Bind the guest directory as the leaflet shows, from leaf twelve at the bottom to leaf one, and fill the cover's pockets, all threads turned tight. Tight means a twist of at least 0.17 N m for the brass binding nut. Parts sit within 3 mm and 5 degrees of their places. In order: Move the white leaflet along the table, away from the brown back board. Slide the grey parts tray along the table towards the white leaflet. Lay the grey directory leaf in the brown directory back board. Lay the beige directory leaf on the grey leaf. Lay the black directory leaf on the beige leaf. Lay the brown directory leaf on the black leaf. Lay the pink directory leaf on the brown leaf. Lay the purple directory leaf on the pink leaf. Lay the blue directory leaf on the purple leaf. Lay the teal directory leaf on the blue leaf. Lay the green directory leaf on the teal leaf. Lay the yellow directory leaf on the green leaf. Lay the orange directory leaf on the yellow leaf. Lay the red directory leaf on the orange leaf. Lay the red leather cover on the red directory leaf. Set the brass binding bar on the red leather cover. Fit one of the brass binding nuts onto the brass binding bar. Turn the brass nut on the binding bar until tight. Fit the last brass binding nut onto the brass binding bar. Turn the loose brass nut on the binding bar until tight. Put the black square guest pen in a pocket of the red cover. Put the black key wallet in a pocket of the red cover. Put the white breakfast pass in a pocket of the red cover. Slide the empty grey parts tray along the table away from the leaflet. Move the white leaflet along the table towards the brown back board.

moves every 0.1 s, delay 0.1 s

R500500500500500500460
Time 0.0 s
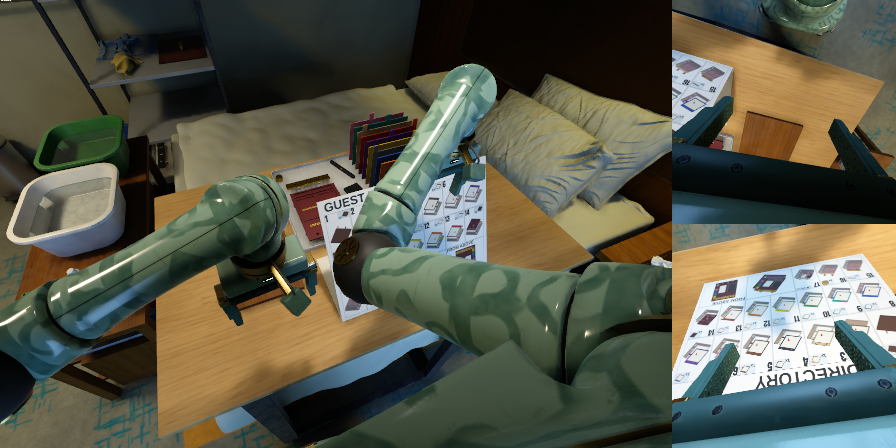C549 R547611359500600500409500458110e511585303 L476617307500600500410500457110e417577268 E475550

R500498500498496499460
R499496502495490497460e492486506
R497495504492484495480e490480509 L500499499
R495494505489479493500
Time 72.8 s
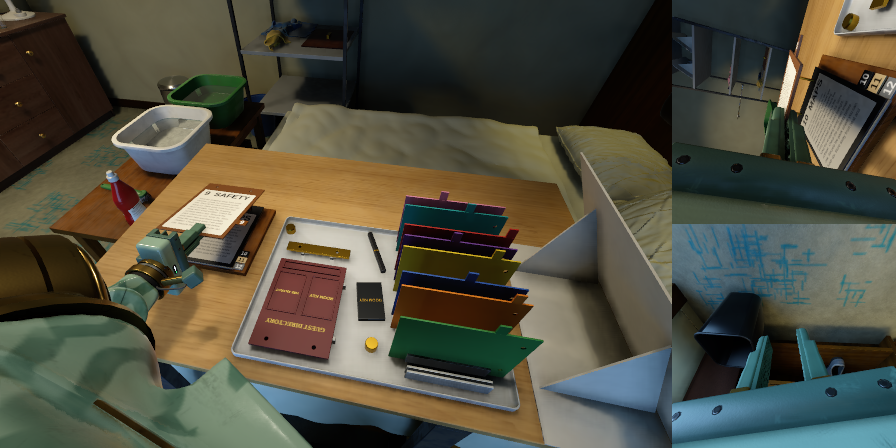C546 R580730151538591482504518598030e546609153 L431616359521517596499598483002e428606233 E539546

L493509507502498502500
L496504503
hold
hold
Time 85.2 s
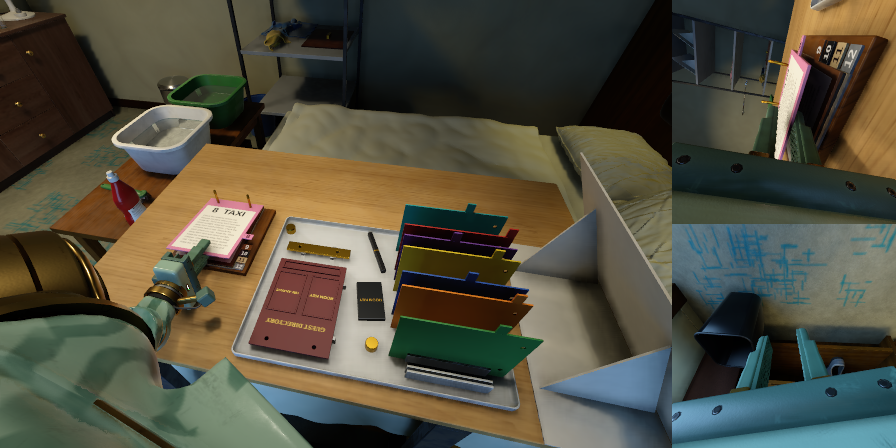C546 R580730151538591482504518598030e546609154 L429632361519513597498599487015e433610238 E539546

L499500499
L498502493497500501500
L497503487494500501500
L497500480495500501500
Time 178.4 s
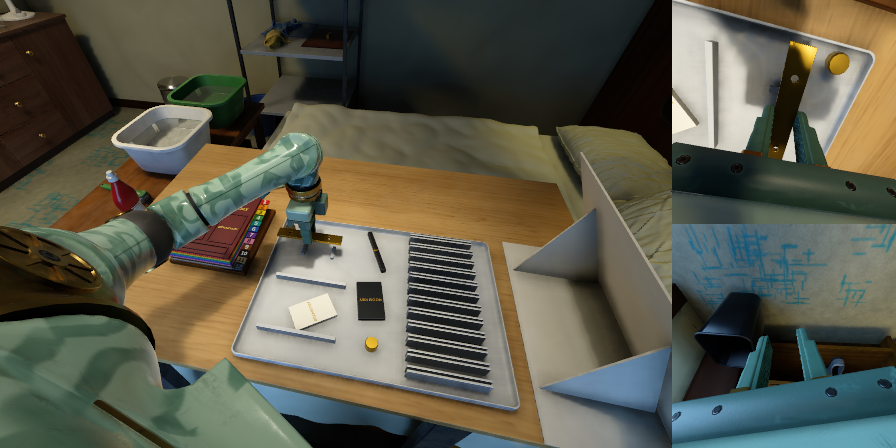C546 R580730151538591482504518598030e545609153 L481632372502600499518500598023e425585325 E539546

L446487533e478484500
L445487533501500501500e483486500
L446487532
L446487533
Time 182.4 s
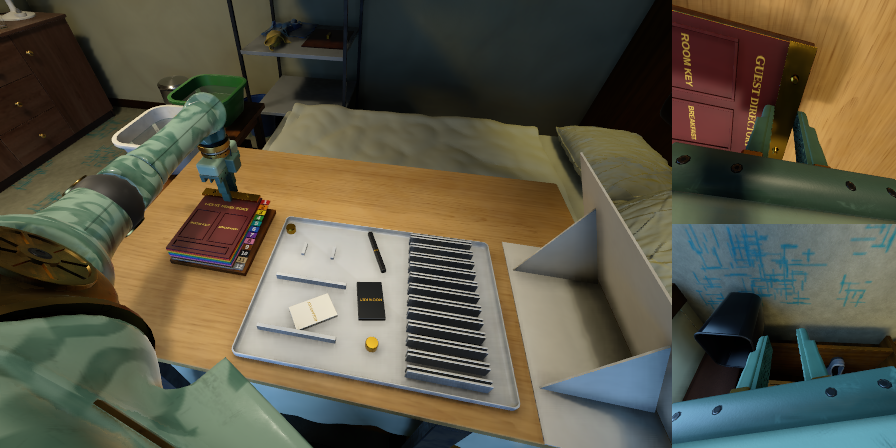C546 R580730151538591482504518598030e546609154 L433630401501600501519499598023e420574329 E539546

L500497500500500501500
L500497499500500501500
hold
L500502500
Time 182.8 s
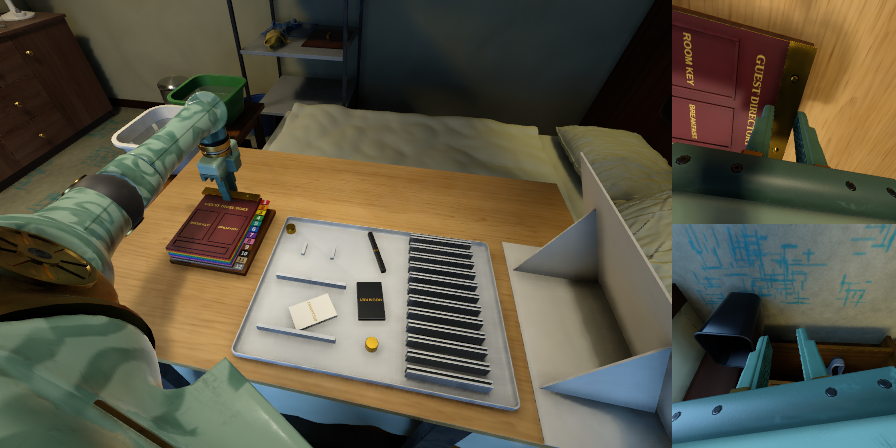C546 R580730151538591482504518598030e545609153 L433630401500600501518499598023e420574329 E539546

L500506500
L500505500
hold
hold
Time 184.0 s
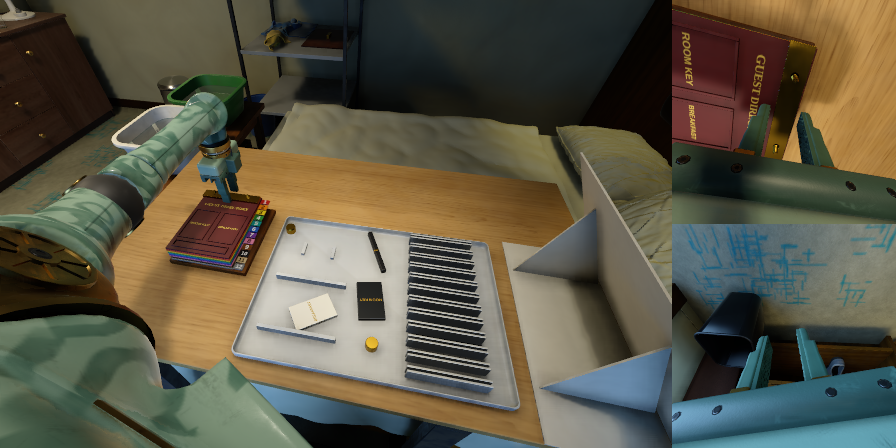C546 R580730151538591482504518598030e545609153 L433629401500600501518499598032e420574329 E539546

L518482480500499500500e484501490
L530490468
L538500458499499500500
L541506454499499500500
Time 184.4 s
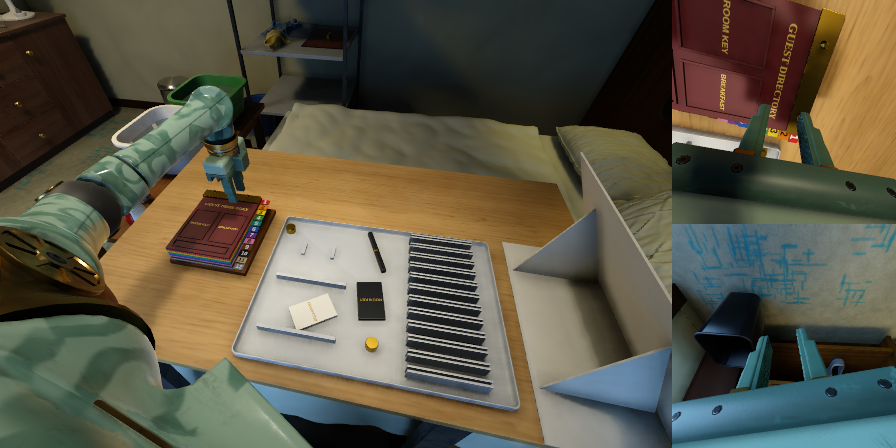C546 R580730151538591482504518598030e545609154 L443624391500600502517498598032e413574326 E539546

L542506454499498499508
L543506454e496506493
L543506454e502509496
L542506454499499499500e506510498
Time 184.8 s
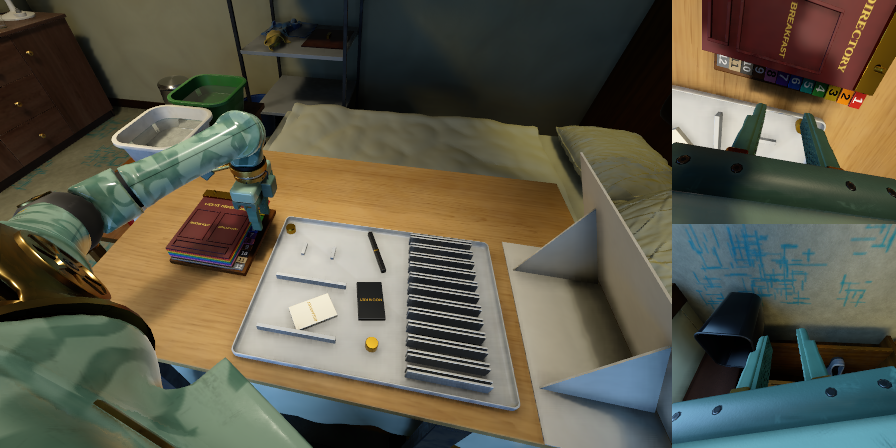C546 R580730151538591482504518598030e545609153 L463626370500600502515498599040e409576321 E539546

L542505454499498499500e510511500
L543505454e515513502
L543505454499499499500e519515503
L543505454499499499500e523517503
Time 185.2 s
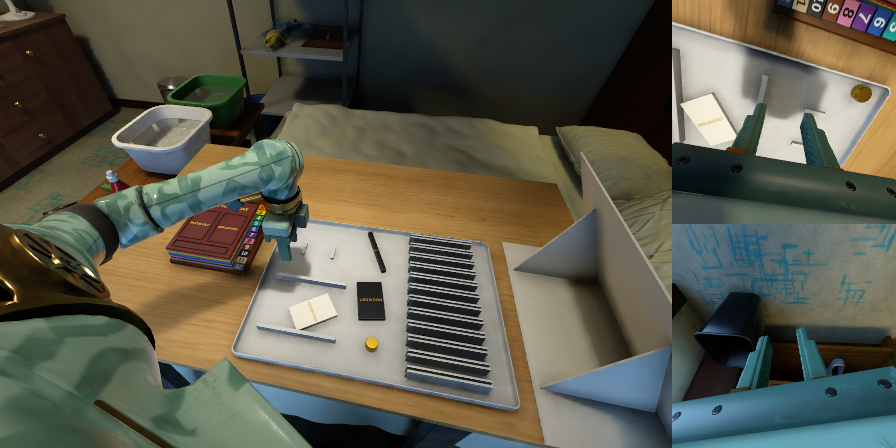C546 R580730151538591482504518598030e545609153 L478628353500600502514498599040e412580321 E539546

L542505454499499499500e528518503
L542505455499499500500e532519503
L542505455499498500500e536519502
L542505455e539518501
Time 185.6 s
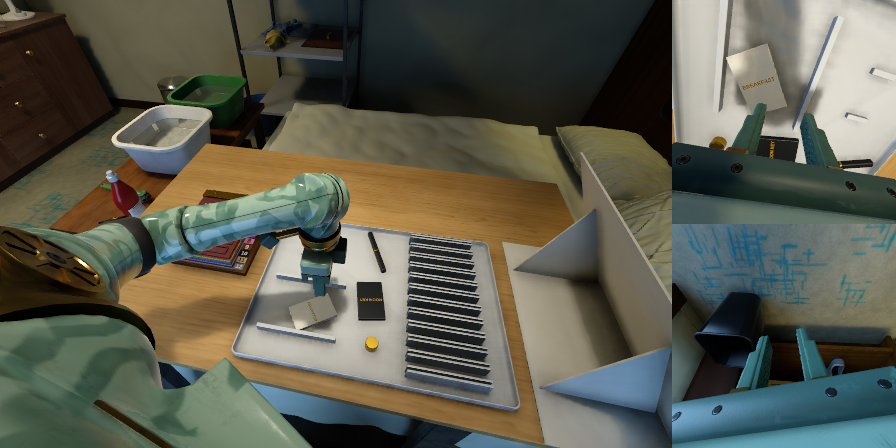C546 R580730151538591482504518598030e545609153 L496631334500600501512499599040e424588322 E539546

L541505456500499499500e540516499
L537504461500499499500e538514498
L531503467e533511497
L521502477e524508497
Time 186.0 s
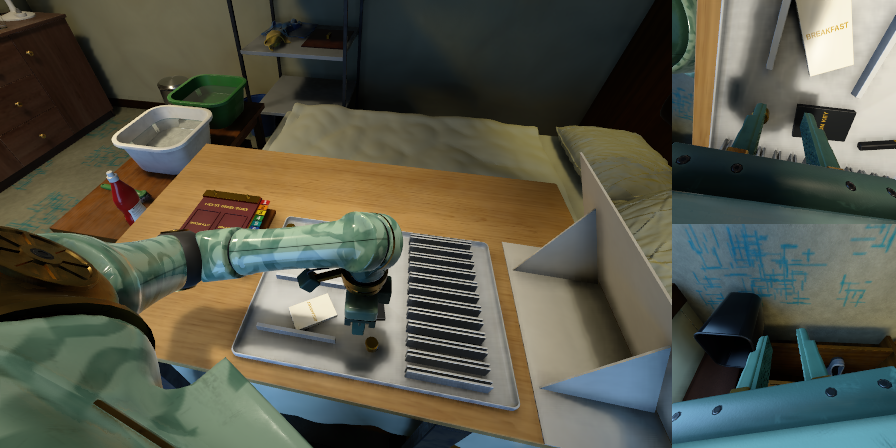C546 R580730151538591482504518598030e545609154 L513633316500600501510499600040e440594322 E539546

L513501486
L506500493499499499500
L502500497
hold
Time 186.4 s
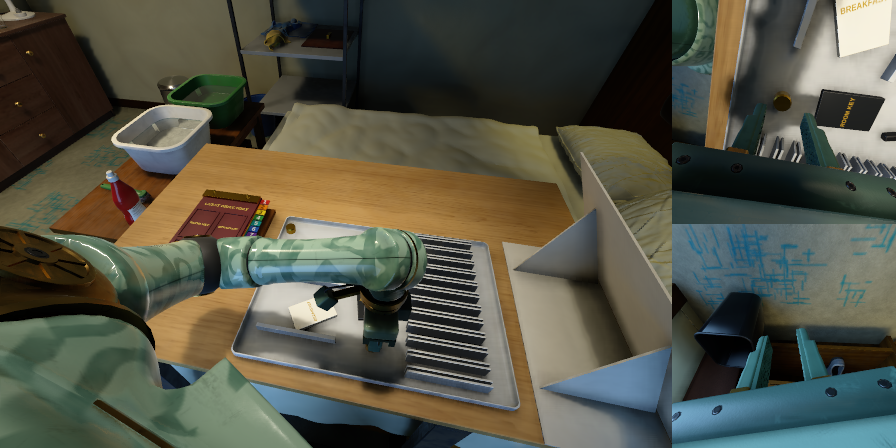C546 R580730151538591482504518598030e545609153 L518633311501600500509500600040e448597321 E539546

hold
L499509500500501500500
L498519499500502500500
L498521499500502500500
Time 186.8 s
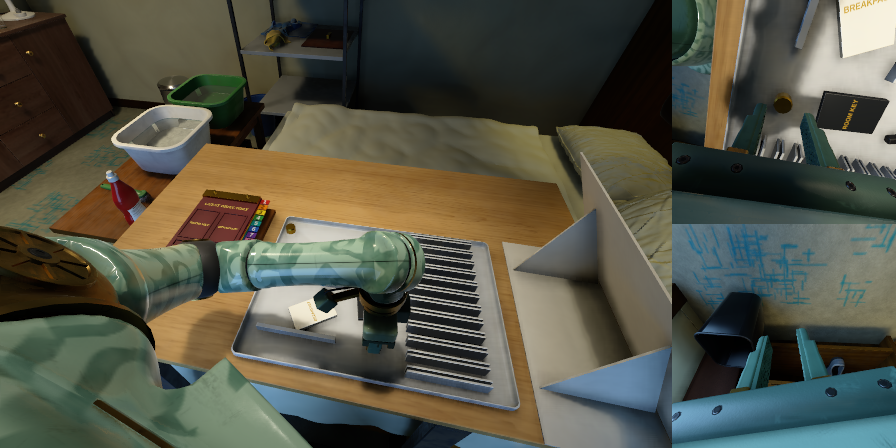C546 R580730151538591482504518598030e545609153 L517636310501600500510500600040e447598320 E539546

L499518499
L500511500
L499505500500500499460
L500501500
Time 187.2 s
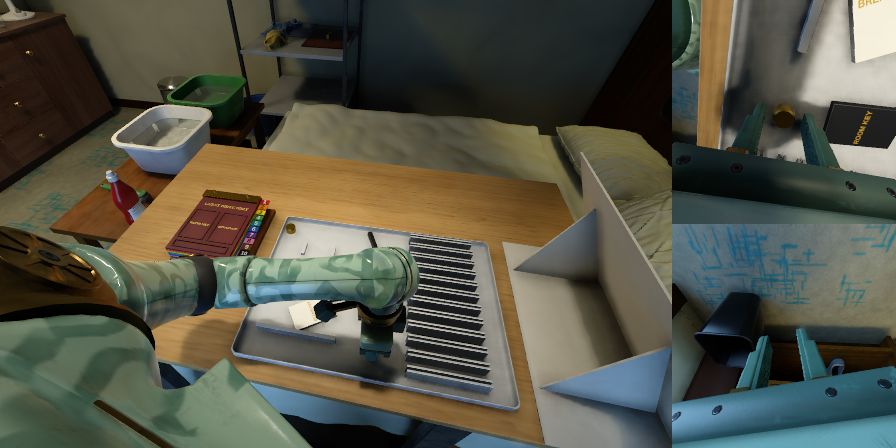C546 R580730151538591482504518598030e545609153 L517643310501600500511500599040e446601315 E539546

hold
L500500500
hold
hold
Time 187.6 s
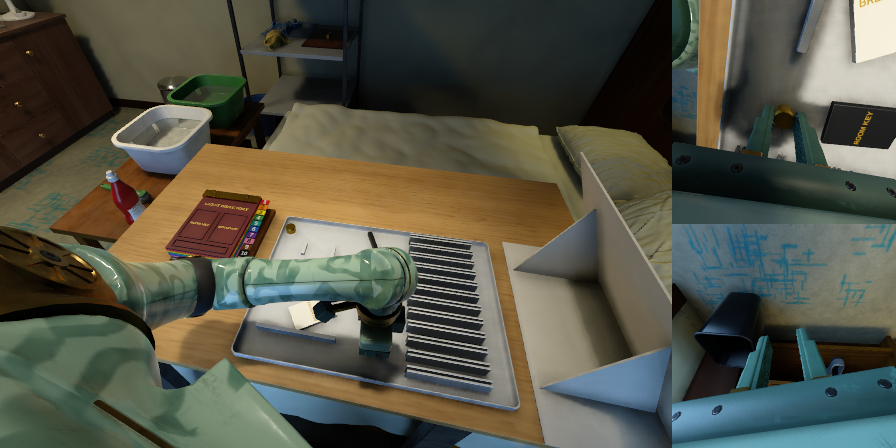C546 R580730151538591482504518598030e545609153 L517643310502600500511500599023e445602315 E539546

hold
hold
L499500500
hold
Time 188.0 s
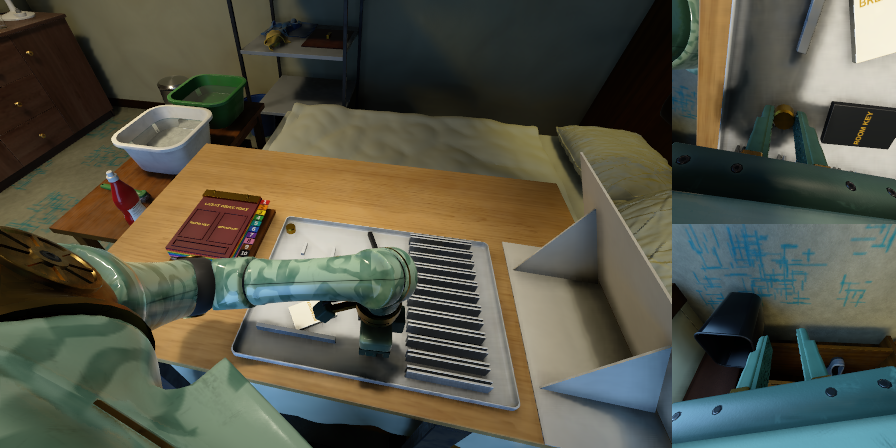C546 R580730151538591482504518598030e545609153 L517643310502600500511500599023e445602315 E539546

hold
hold
L499493500e502499501
L498484501500499500500
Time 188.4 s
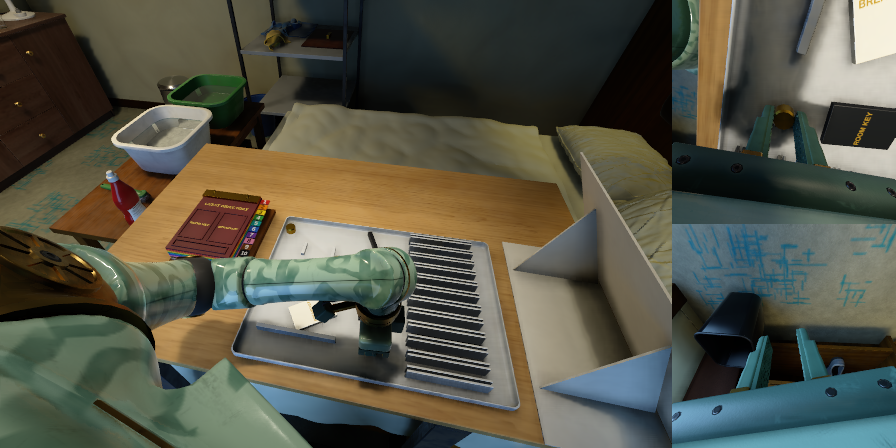C546 R580730151538591482504518598030e545609153 L517643310501600500511500599023e445602315 E539546

L492478508500492500500
L484476517500482501500
L472482527499470501500
L463490536499461500500e461480508
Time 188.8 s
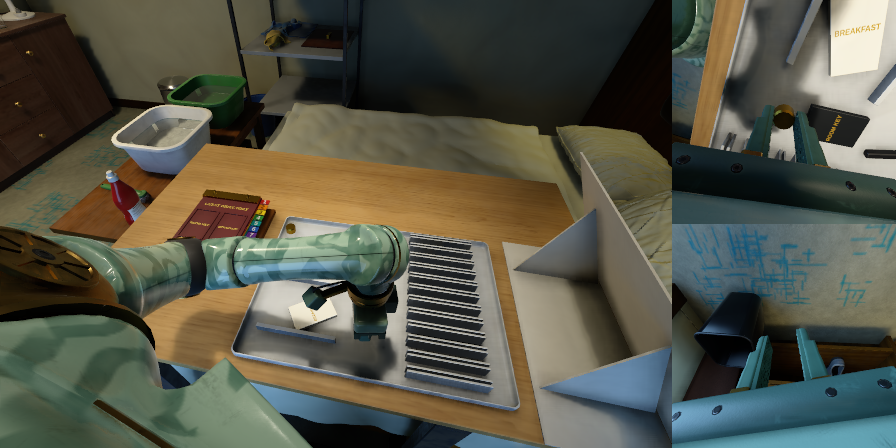C546 R580730151538591482504518598030e545609153 L512634315501600500493500600023e442597320 E539546

L460494540500458500500e457480503
L459494540500457501500e459477502
L460494540500457501500e461475502
L459494540500457500500e464474500
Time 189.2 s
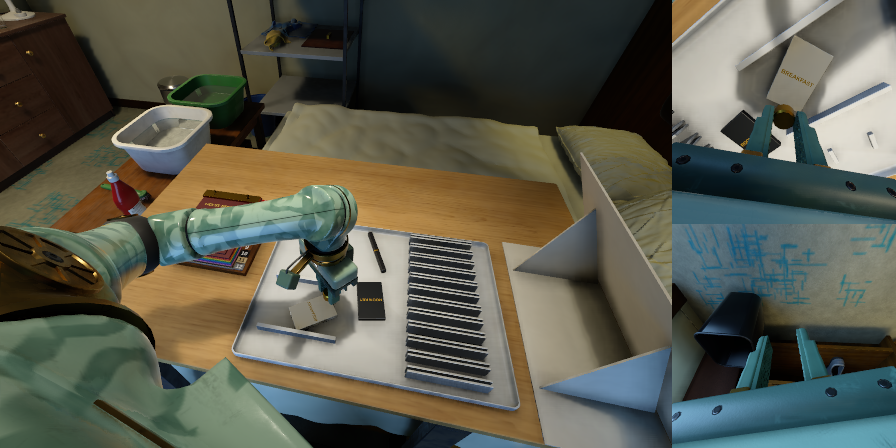C546 R580730151538591482504517598030e545609154 L495631332501600500436501576023e425588323 E539546

L459494540501457500500
L459494540501457501500
L460494540500457501500
L460494540500457500500e479474498
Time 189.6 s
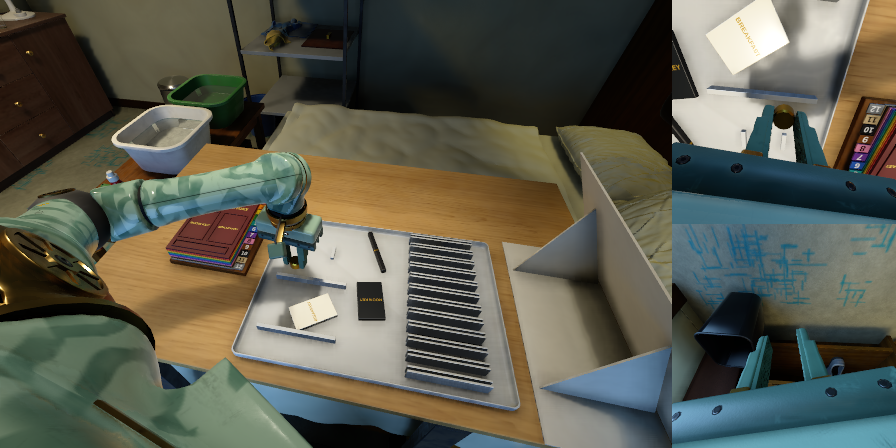C546 R580730151538591482504518598030e545609153 L478629349501600501403500522023e411576323 E539546

L459493540501457500500e482476498
L459493539501458501500e486478499
L459494539500458501500e490480500
L459494540500457500500e495486501
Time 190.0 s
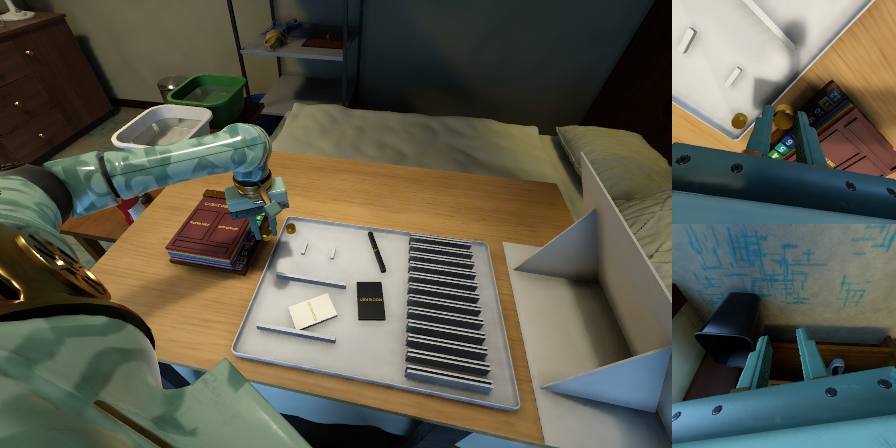C546 R580730151538591482504518598030e545609153 L460626366500600501408500460023e403565322 E539546

L459493540501457500500
L459494540501457501500
L459493540501457501500
L460494540501457501500
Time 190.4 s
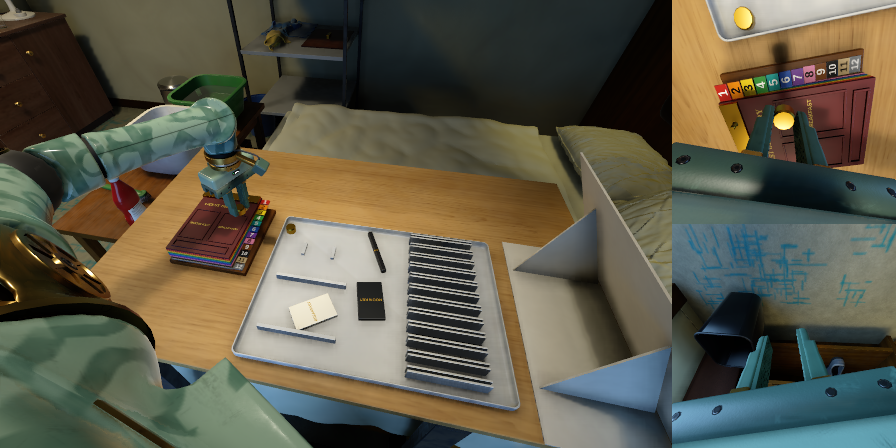C546 R580730151538591482504518598030e545609154 L443624383500600500451500413023e402561323 E539546

L459494540501458501500
L461495539501459501500
L470500530501468501500
L481505520501479501500
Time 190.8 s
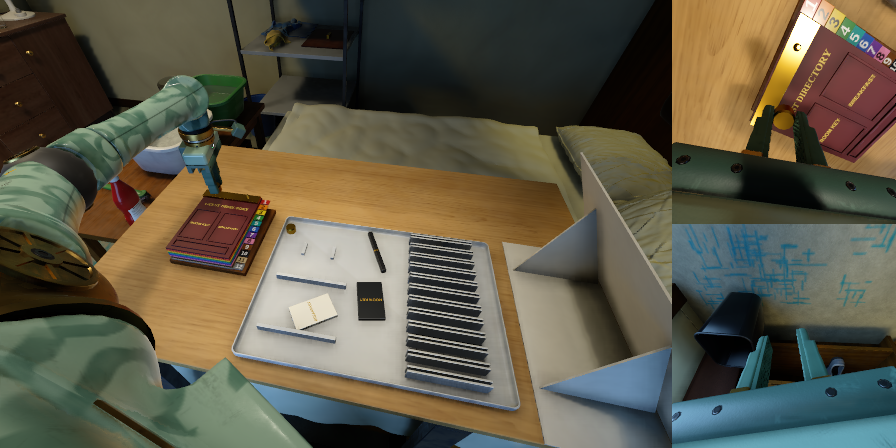C546 R580730151538591482504518598030e546609153 L426621400501600500511500401023e409563328 E539546

L491507509501490501500
L498507503
hold
hold
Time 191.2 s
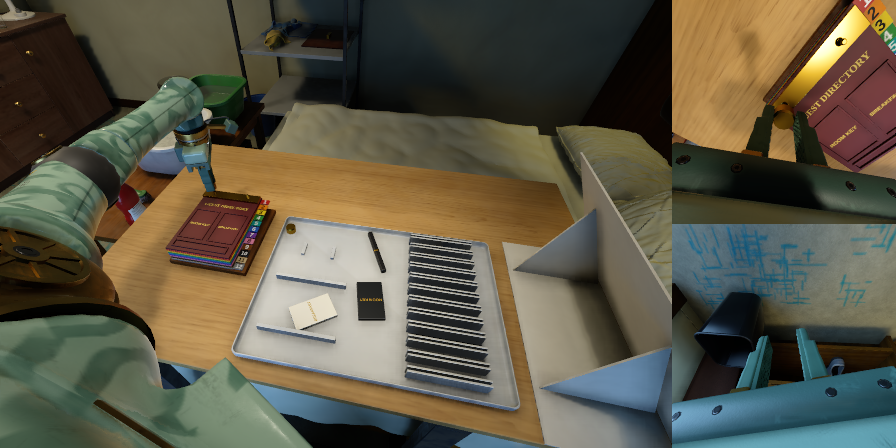C546 R580730151538591482504518598030e545609153 L422624403500600500525500403023e415565331 E539546

hold
hold
hold
hold
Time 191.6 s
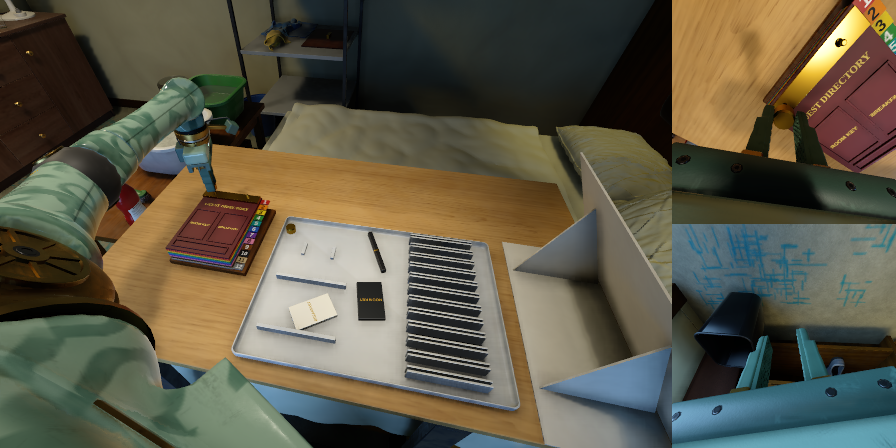C546 R580730151538591482504518598030e545609153 L422624403500600500524500403023e415565331 E539546

hold
L501499499
hold
hold
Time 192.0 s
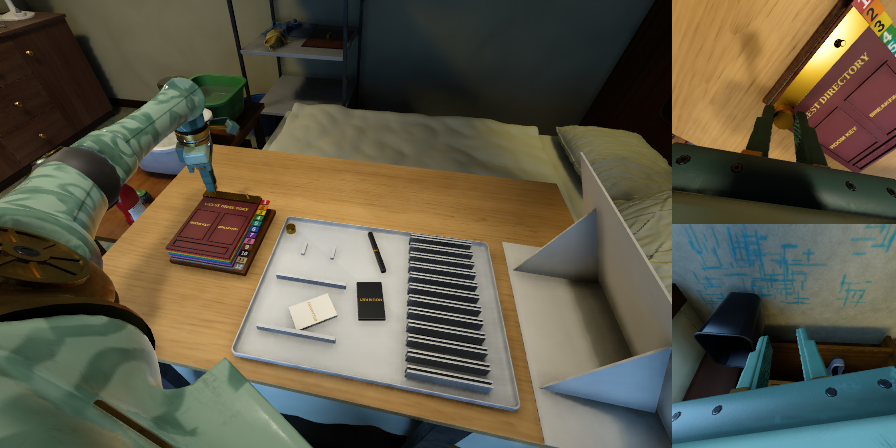C546 R580730151538591482504518598030e545609153 L422624403500600500524501403023e415565331 E539546

hold
L501501500499500500500
L501504500
L501506500
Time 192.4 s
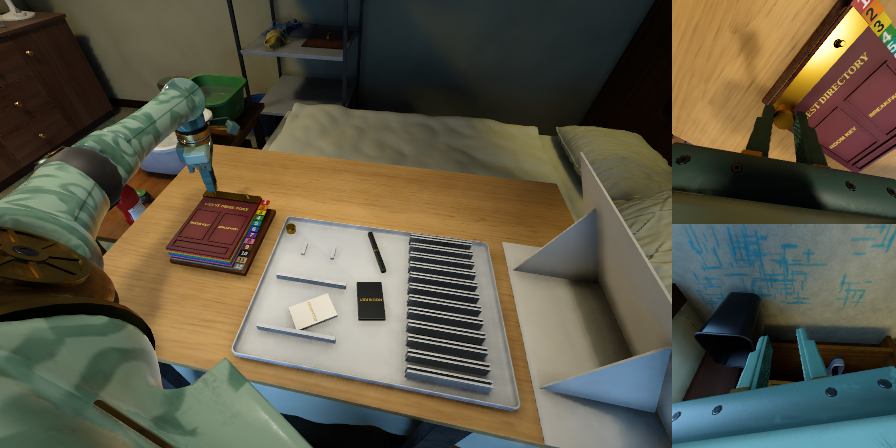C546 R580730151538591482504518598030e545609153 L423625403500600500524500403023e416565331 E539546

L500507500
L500507500
L500506500
L500504500
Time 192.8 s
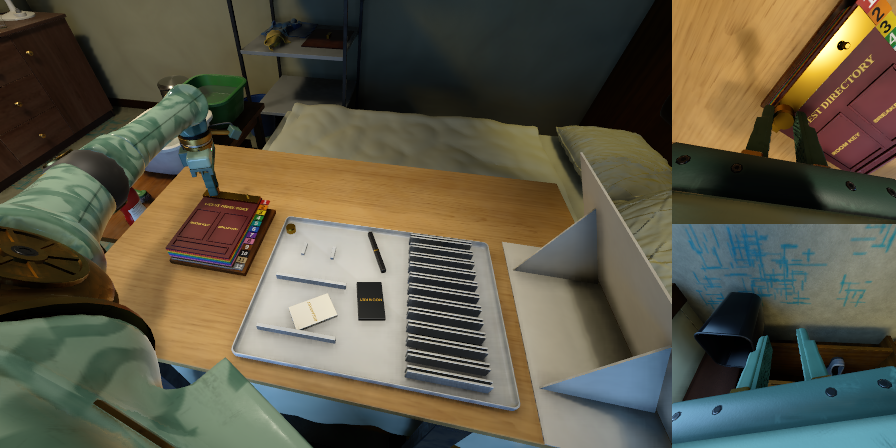C546 R580730151538591482504518598030e545609153 L423628403500600499524500403023e417566332 E539546

hold
hold
L500502500500515500500
L500502500500531500500
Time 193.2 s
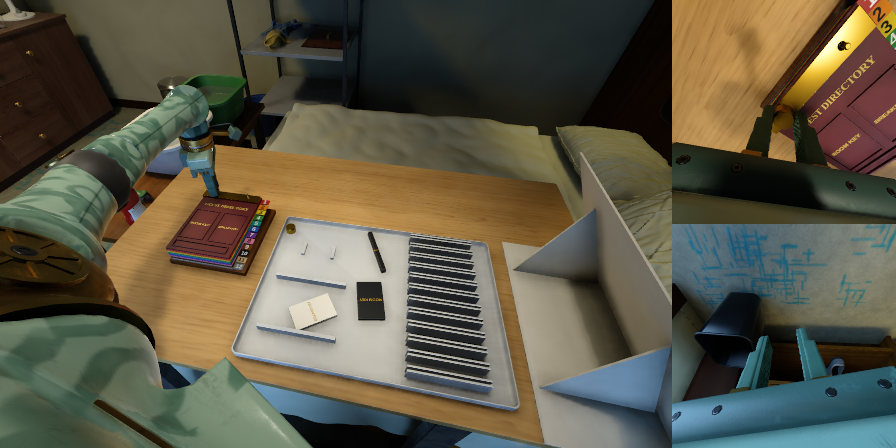C546 R580730151538591482504517598030e545609154 L423628404500600500522500402023e417566332 E539546

L500502500500544500500
L500502500500552500500
L500502500500556501500
L500502500500557501500
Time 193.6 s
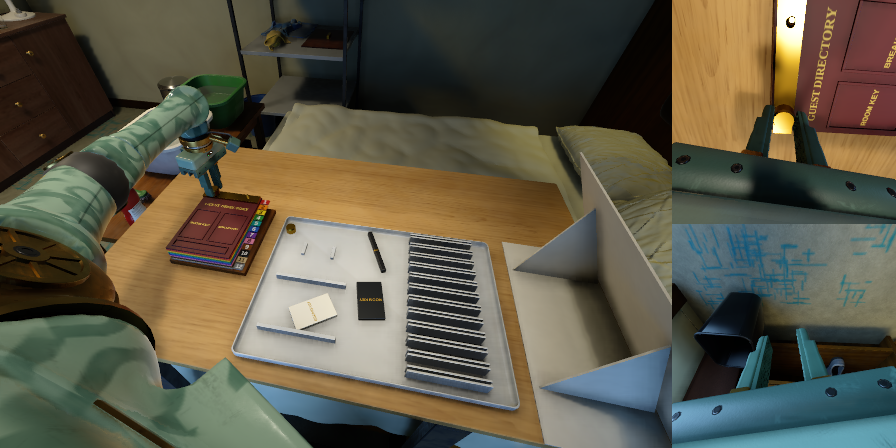C546 R580730151538591482504517598030e545609154 L423628404499600500457500410023e417567332 E539546

L500502500499557500500
L500502500499557500500
L500502501499558501500
L500502501500558501500
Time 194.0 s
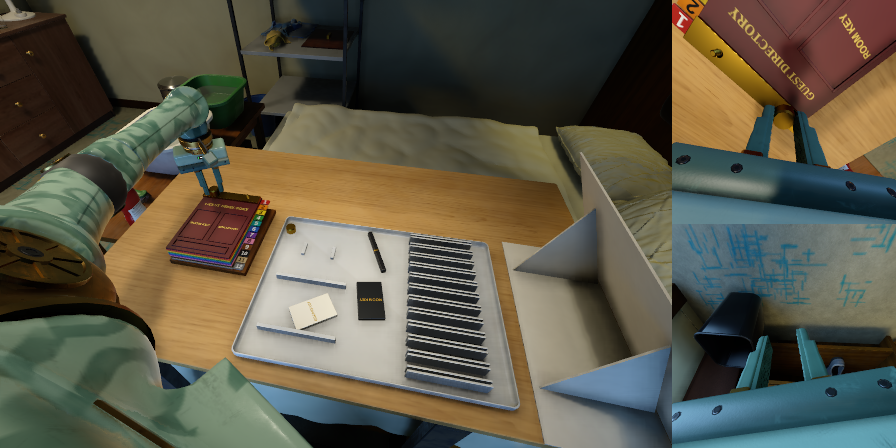C546 R580730151538591482504517598030e545609154 L423628403499600501404500472023e416567331 E539546

L501502501500557500500
L501502501500557500500
L501502500500557501500
L501502500500557501500
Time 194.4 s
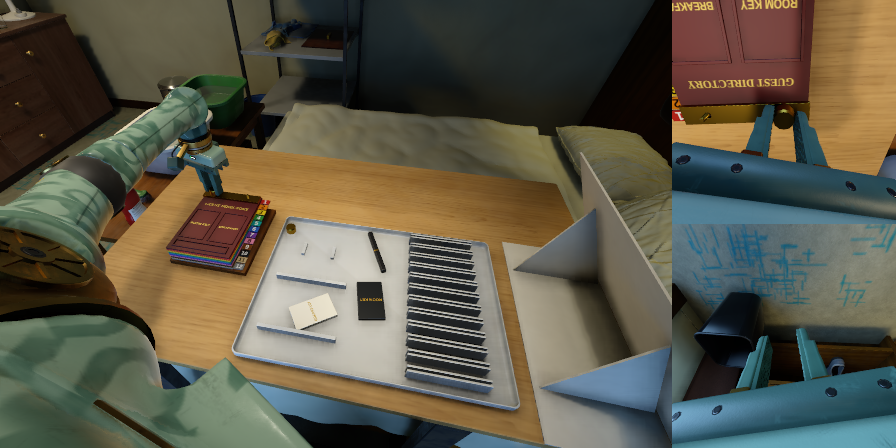C546 R580730151538591482504517598030e545609154 L423628404500600502415499552023e416568331 E539546

L501502500500557500500
L501502500499557500500
L502501500499557500500
L502501500500557500500
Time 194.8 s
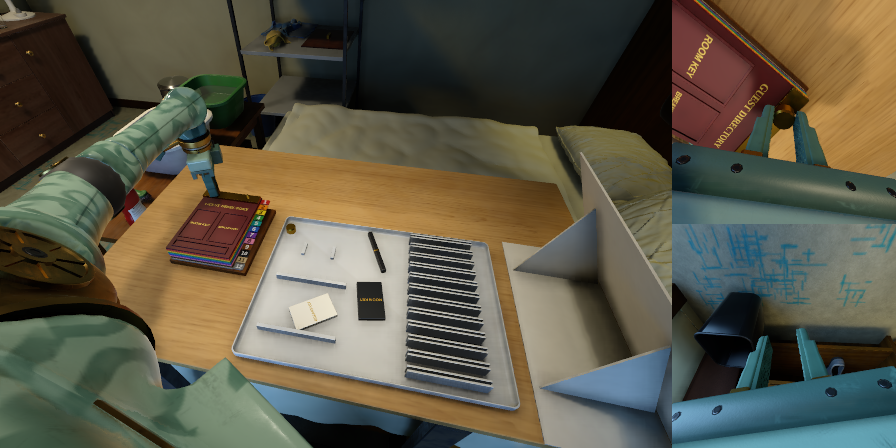C546 R580730151538591482504518598030e545609154 L422628403501600502491498600023e416568330 E539546

L502501500500558500500
L501501499500558500500
L501501499500557500500
L501501499499557500500
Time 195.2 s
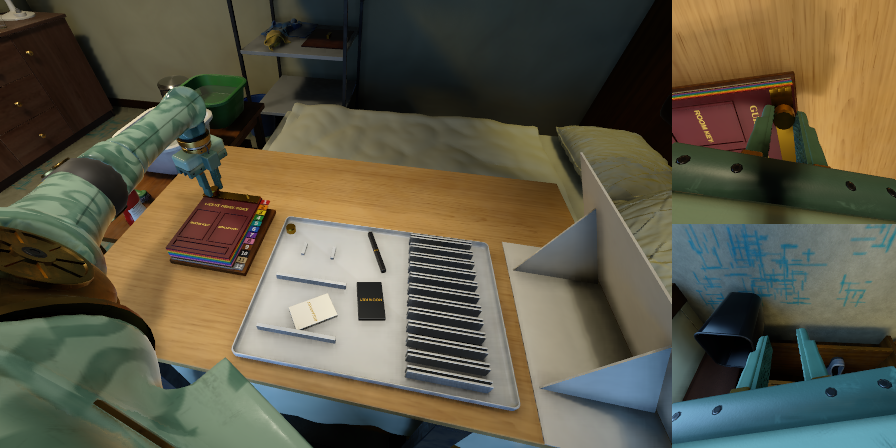C546 R580730151538591482504518598030e545609153 L422628403501600502568498573023e416568330 E539546

L501501499499557500500
L501501499499557501500
L501501499500557501500
L501501499500555500500
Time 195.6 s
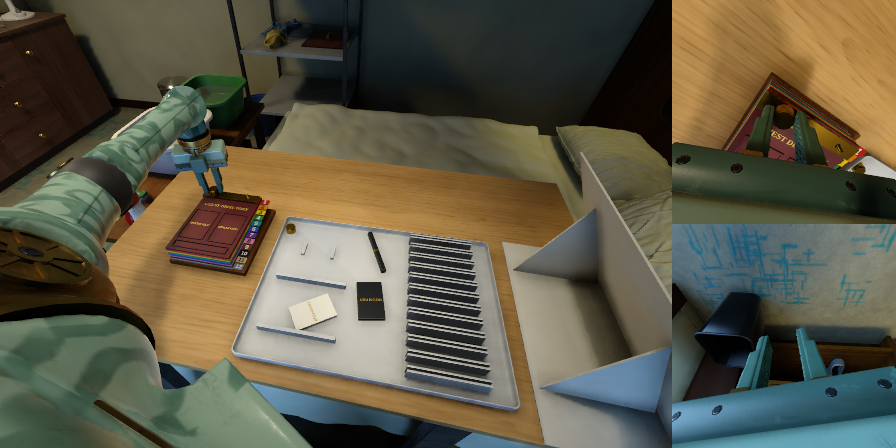C546 R580730151538591482504518598030e545609153 L423628403501600500600499509023e418569331 E539546

L500501499499545500500
L500501499499532500510
L500501499500517500500
hold
